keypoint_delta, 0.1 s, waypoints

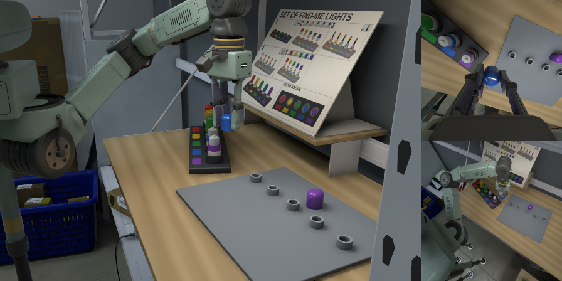R 37 238 822, 0 100 -1, 69 -1 -72, 30. Base. Camera 376, 0 33 94, 100 1 0

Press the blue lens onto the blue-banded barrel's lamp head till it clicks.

R477493579505500494491501508 B500500500
